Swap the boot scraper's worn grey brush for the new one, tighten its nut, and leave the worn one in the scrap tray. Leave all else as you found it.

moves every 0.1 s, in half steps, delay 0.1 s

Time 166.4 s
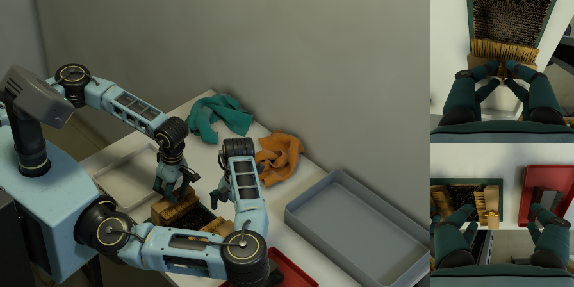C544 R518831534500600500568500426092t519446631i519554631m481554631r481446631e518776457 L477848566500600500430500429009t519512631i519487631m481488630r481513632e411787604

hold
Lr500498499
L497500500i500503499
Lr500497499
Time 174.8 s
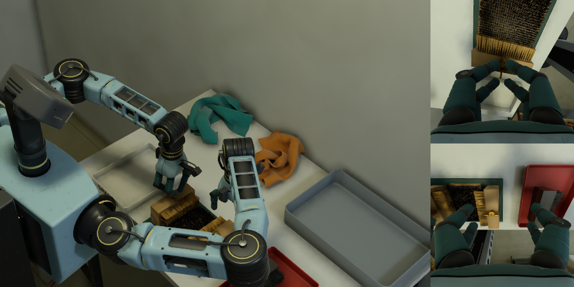C544 R518831534500600500568500426092t519446631i519554631m481554631r481446631e518776457 L477843566499600500451500413008t519512631i519488630m481488630r481512631e411783604

L497500500500348500500e497490500
L497498500501348499500
L497498500501348499500
L497498500500348500500
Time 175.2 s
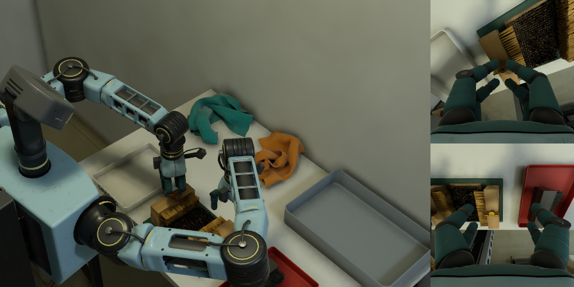C544 R518831534500600500568500426092t519446631i519554631m481554631r481446631e518776457 L477844566499600500537500407009t519512631i519488631m481488630r481513631e411781604

L497500500500348500500
L497500500500348500500
L497500500500348500500
L497498500500348500500
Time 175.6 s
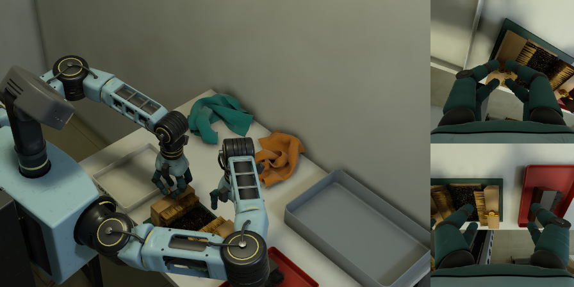C544 R518831534500600500568500426092t519446631i519554631m481554631r481446631e518776457 L477844566500600500596500471009t519512631i519488631m481488630r481513631e411780604

L497502500500354500500
L496516499500382500500
L496532499500426500500
L497530500500504500500
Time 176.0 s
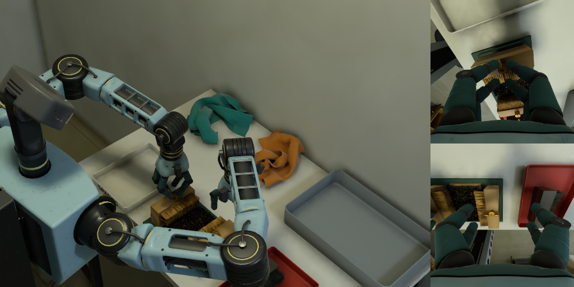C544 R518831534500600500568500426092t519446631i519554631m481554631r481446631e518776457 L477845566500600499588500548009t519512631i519488631m481488630r481513631e411779604

L497518500500578500500
L497506500500626500500r500499500
L497500500500646500500
L497500500500650500500i500501499
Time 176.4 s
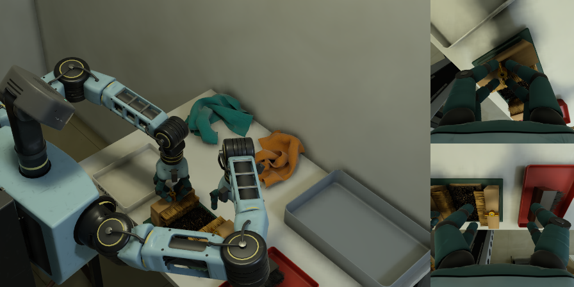C544 R518831534500600500568500426092t519446631i519554631m481554631r481446631e518776457 L477848566499600499600501508009t519512631i519487632m481488630r481514631e411781604

L497500500500652500500r500498500
L497500500499652499500
L497500500499652499500r500497500
L497500500499652499500
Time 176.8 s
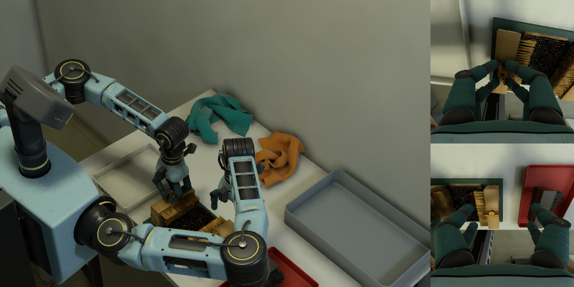C544 R518831534500600500568500426092t519446631i519554631m481554631r481446631e518776457 L477848566499600500569500427010t519512631i519486631m481488630r481514632e411783604

L497500500501652499500i500502499
L497500500501652499500r500497499e501496499
L497500500500652500500
L497500500500652500500i500502500
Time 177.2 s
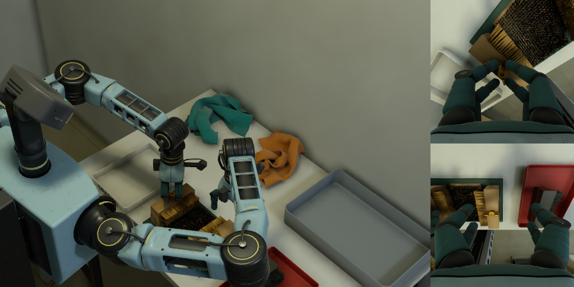C544 R518831534500600500568500426092t519446631i519554631m481554631r481446631e518776457 L477848566500600501486500401009t519512631i519487631m481488630r481513632e411784604

L497496500500648500500
L497480500500618500500
L497466500500574500500
L497468500500496500500
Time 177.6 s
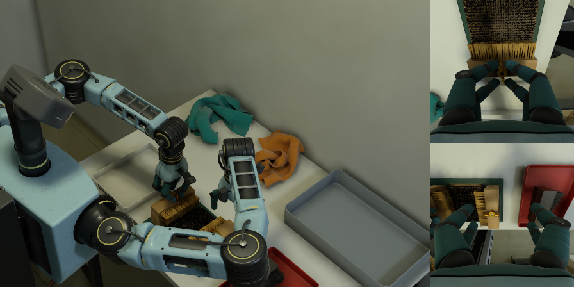C544 R518831534500600500568500426092t519446631i519554631m481554631r481446631e518776457 L477847566500600501420500440009t519512631i519487631m481488630r481513631e411783604

L499480499499424499500r500497499
L497492500500374500500r500500499
L497498500500354500500i500499500r500501500
L497500500500350500500
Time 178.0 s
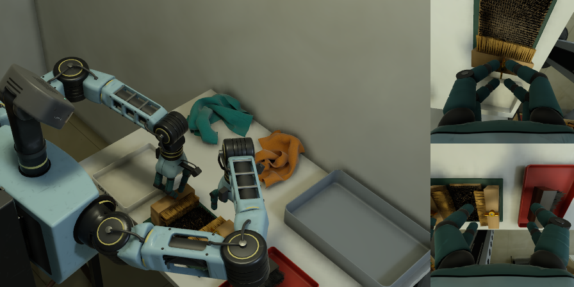C544 R518831534500600500568500426092t519446631i519554631m481554631r481446631e518776457 L477844566500600500451500413008t519512631i519488631m481488630r481511631e411781604

L497498500500348500500
L497498500500348500500
L497498500500348500500r500501500
L497500500500348500500
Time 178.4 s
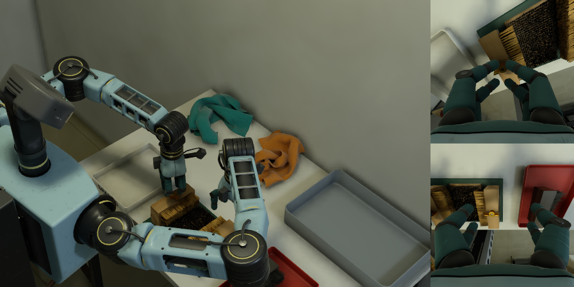C544 R518831534500600500568500426092t519446631i519554631m481554631r481446631e518776457 L477844566499600500537500407009t519512631i519487631m481488630r481512631e411781604

L497500500501348499500
L497500500501348499500e499484499
L497498500500348500500
L497498500500348500500
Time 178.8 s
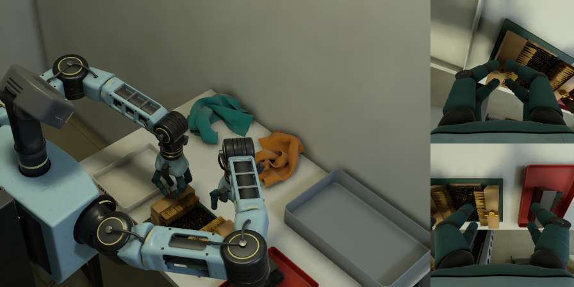C544 R518831534500600500568500426092t519446631i519554631m481554631r481446631e518776457 L477844566500600500596500471009t519512631i519487631m481488630r481513631e411779604

L497502497500354500500
L496518499500382500500
L497532500500426500500
L497530500500504500500
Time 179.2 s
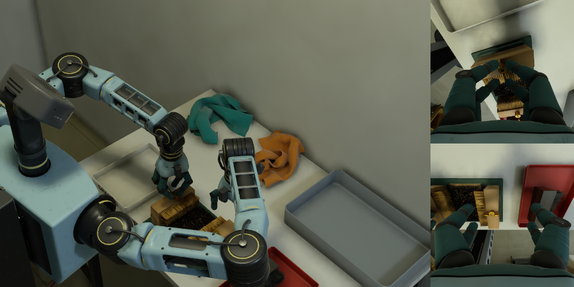C544 R518831533500600500568500426092t519446631i519554631m481554631r481446631e518776457 L477845566500600500588500548009t519512631i519487631m481488630r481512631e411777603

L497520500500578500500
L497506500500626500500
L497500500500646500500i500501500r500499500
L497500500500650500500
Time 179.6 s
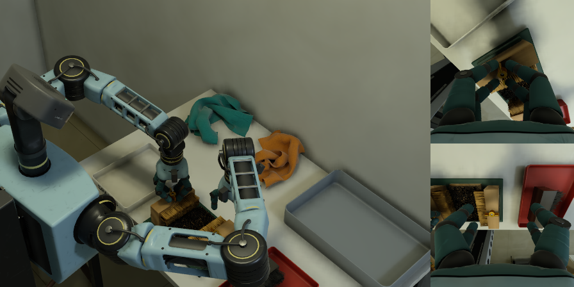C544 R518831534500600500568500426092t519446631i519554631m481554631r481446631e518776457 L477848566500600500600500508010t519512631i519486631m481488630r481514631e411780603

L497500500500652500500i500502500r500498500
L497500500500652500500
L497498500499652499500
L497500500499652499500r500497500
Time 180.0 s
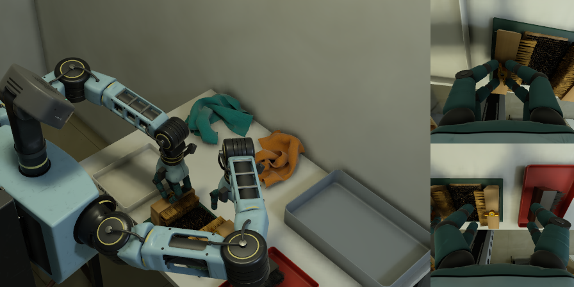C544 R518831534500600500568500426092t519446631i519554631m481554631r481446631e518776457 L477849566499600500569501427010t519512631i519487632m481488630r481514631e412781603

L497500500500652500500i500502499
L497500500500652500500r500497499
L497500500500652500500i500502499r500497499
L497500500499652499500i500502499
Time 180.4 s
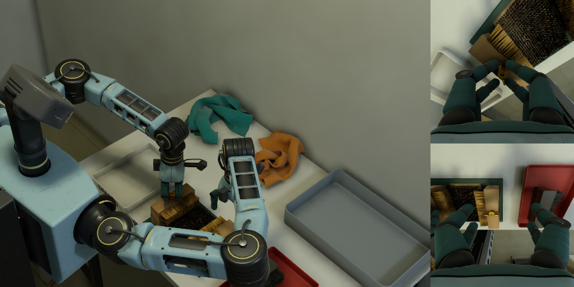C544 R518831533500600500568500426092t519446631i519554631m481554631r481446631e518776457 L477849566499600500486500401009t519512631i519487631m481488630r481513632e412783603

L497500500499644499500
L497498500500604500500
hold
L497500500500520500500r500497499
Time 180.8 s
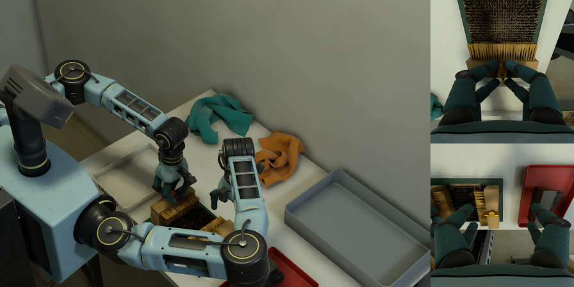C544 R518831534500600500568500426092t519446631i519554631m481554631r481446631e518776457 L477849566500600500422500437009t519512631i519487631m481488630r481513632e411784604

L497500500
hold
hold
L497480500500516500500r500498499
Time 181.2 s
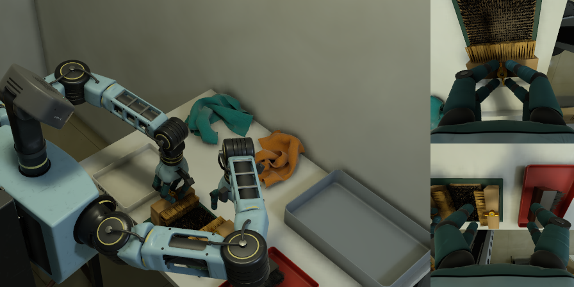C544 R518831534500600500568500426092t519446631i519554631m481554631r481446631e518776457 L477849566500600500420500441009t519512631i519487631m481488630r481512631e411784604

L497464500500520500500
L497464500501478499500
L499478499501418499500
L499492499500374500500i500500501r500500499e500486497
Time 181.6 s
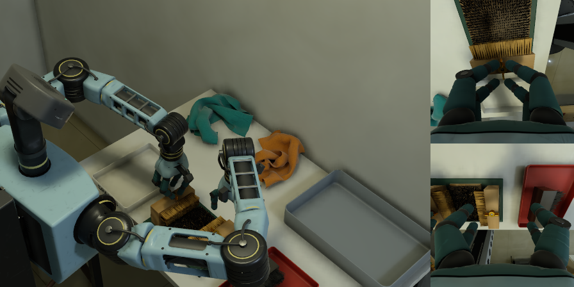C544 R518831534500600500568500426092t519446631i519554631m481554631r481446631e518776457 L477844566500600501421500438008t519512631i519488631m481488630r481511631e411782604

L499498499500354500500r500501500
L497498500500350500500r500502501
L497500500500348500500i500499500
L497500500500348500500
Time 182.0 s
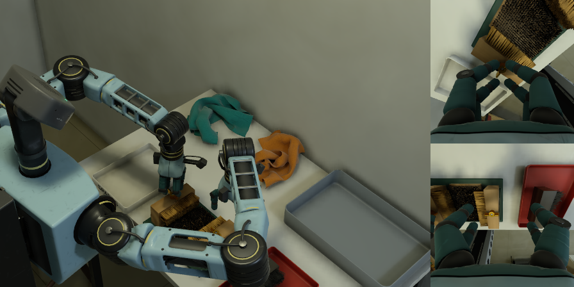C544 R518831534500600500568500426092t519446631i519554631m481554631r481446631e518776457 L478844566499600500493500400008t519512631i519488632m481488630r481512631e411780603

L497498500500348500500
L497498500500348500500
L497498500501348499500
L497500500501348499500
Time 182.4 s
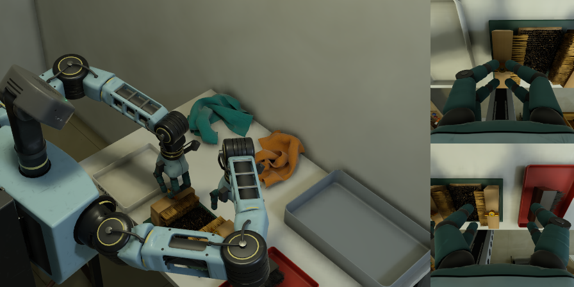C544 R518831534500600500568500426092t519446631i519554631m481554631r481446631e518776457 L478844566499600500574500433009t519512631i519487631m481488630r481513631e411779603

L497500500500348500500
L497498500500348500500
L497502500500354500500e501484496
L496516499500382500500
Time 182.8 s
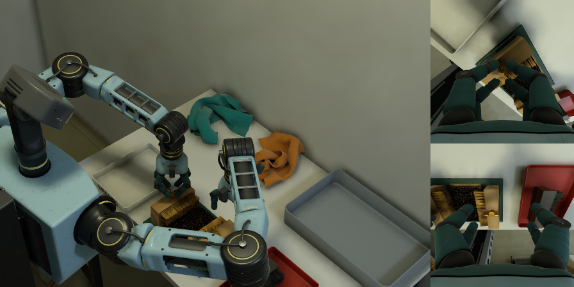C544 R518831534500600500568500426092t519446631i519554631m481554631r481446631e518776457 L478844566500600500599500516009t519512631i519487631m481488630r481513631e411777603

L496532499500426500500
L497530500500504500500
L497518500500578500500
L497506500500626500500
